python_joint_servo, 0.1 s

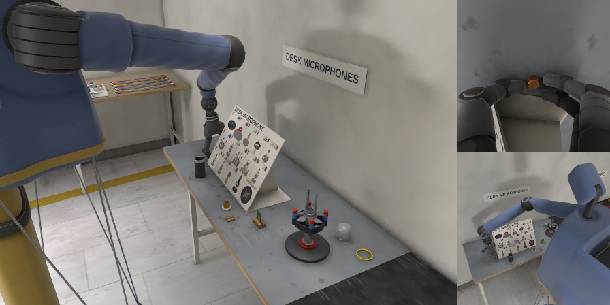R joints 79 -9 -117 65 -71 -6 168, 757 189 8, 7 -16 -98, 100 -1 8, 27, tips 0 -26 159, 15 25 160, -15 24 160. Torso joints 872. Base. Camera -54 -1106 797, 49 74 -45, 82 -57 -3
arm.servo_j([1.383, -0.158, -2.042, 1.127, -1.237, -0.100, 2.932])
arm.gripper.move(0.027)
arm.move_thumb(0.000, -0.026, 0.159)
arm.move_index(0.015, 0.025, 0.160)
arm.move_middle(-0.015, 0.024, 0.160)
torso.move(0.872)
base.move(0.000, 0.000, 0.000)

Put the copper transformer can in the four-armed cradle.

arm.gripper.move(0.015)
arm.move_thumb(0.000, -0.019, 0.159)
arm.move_index(0.015, 0.020, 0.160)
arm.move_middle(-0.015, 0.019, 0.160)
